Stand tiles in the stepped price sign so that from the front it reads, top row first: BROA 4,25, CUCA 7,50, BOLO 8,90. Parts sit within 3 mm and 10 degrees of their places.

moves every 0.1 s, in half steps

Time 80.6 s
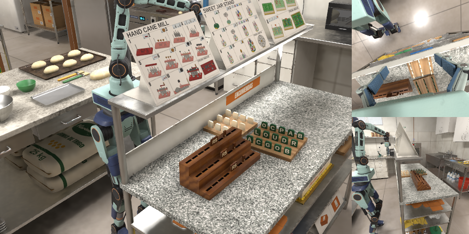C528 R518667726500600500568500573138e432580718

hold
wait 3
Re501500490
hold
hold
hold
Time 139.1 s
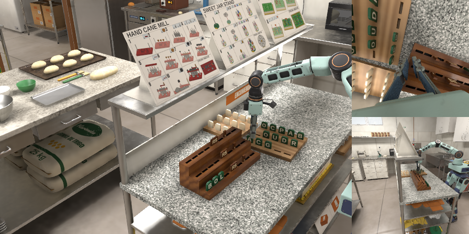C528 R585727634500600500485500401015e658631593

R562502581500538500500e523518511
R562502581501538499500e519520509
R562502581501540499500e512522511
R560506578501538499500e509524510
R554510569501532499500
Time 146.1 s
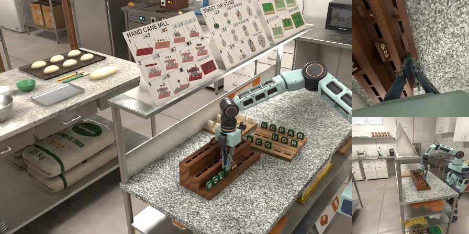C528 R547737582500600500574500432008e629638587

R500510500
R500512500
R500512500
R500512500
R500510500
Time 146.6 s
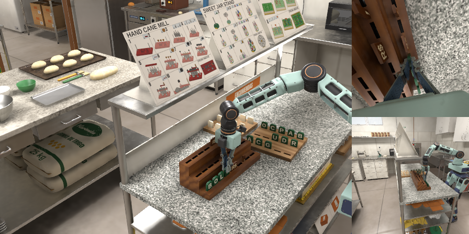C528 R547740582500600500574500432008e629639587

R500508500
hold
R500502500
hold
hold
R500500500500500500510
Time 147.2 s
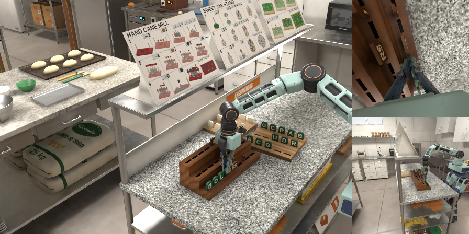C528 R547741582500600500574500432008e629639587

R500500500500500500507
hold
hold
R500492500
R500476500
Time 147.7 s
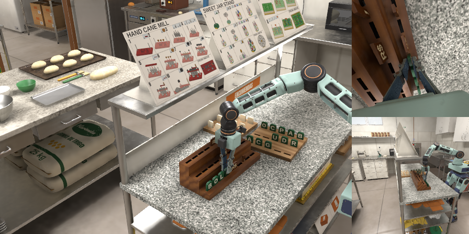C528 R547741582500600500574500432015e629639587

R501456501e509482498
R503436503500502500500e516474497
R515436519500512500500
R538460552500534500500
R557486578499550499500
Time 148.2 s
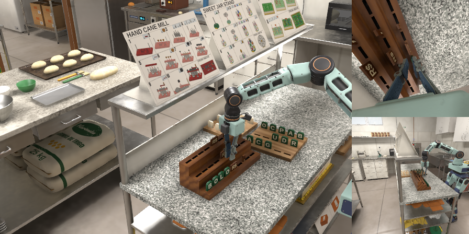C528 R553727590500600500560501420015e635631587

R564500585499556499500e554490518
R562502584500556500500e553494517
R564504585500556500500e549492512
R565502587500556500500e545494511
R564502585499556499500e541498509
